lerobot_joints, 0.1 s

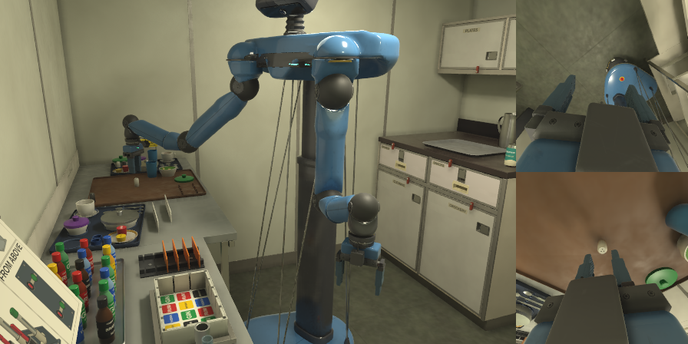R joints 67 43 66 0 -108 -5, 315 -755 968, 0 0 -100, -88 -47 0, 35. L joints 55 -8 121 0 -113 -35, 246 453 866, 0 0 -100, 34 -94 0, 94. Torso joints 700. Base. Camera 1083 988 1445, -64 -72 -26, -75 67 -1
{"right_j1.pos": 66.5, "right_j2.pos": 43.1, "right_j3.pos": 65.6, "right_j4.pos": 0.0, "right_j5.pos": -108.5, "right_j6.pos": -4.6, "right_grip.pos": 37, "left_j1.pos": 55.0, "left_j2.pos": -8.5, "left_j3.pos": 121.3, "left_j4.pos": 0.0, "left_j5.pos": -112.9, "left_j6.pos": -35.0, "left_grip.pos": 100, "t1.pos": 700.0, "forward.pos": 0.0, "left.pos": 0.0, "turn_left.pos": 0.0}

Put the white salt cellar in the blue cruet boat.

{"right_j1.pos": 66.4, "right_j2.pos": 42.8, "right_j3.pos": 64.3, "right_j4.pos": 0.0, "right_j5.pos": -106.9, "right_j6.pos": -4.5, "right_grip.pos": 37, "left_j1.pos": 55.0, "left_j2.pos": -8.5, "left_j3.pos": 121.3, "left_j4.pos": 0.0, "left_j5.pos": -112.9, "left_j6.pos": -35.0, "left_grip.pos": 100, "t1.pos": 700.0, "forward.pos": -0.1, "left.pos": 0.2, "turn_left.pos": 0.0}
